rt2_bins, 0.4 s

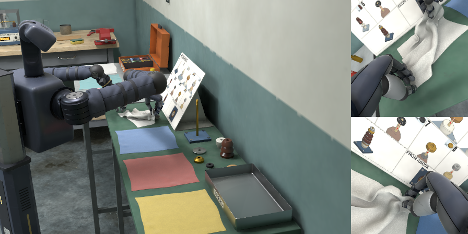R 613 -82 51, 3 4 -100, 81 -58 0, 0, tips 17 37 124, 22 52 126, 8 49 124, -12 47 122, -28 49 109. L 572 123 31, -6 -2 -100, -81 58 3, 7, tips 15 -36 125, 21 -58 126, 4 -58 126, -13 -58 122, -28 -60 109. Base. Camera -839 -1511 843, 69 62 -37, 66 -75 -2

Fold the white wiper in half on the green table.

0 122 134 121 128 128 128 255 128 128 128 128 128 128 128 128 128 128 128 128 128 128 128 127 128 124 128 128 128 238 128 128 128 128 128 128 128 128 128 128 128 128 128 128 128 128 128 128
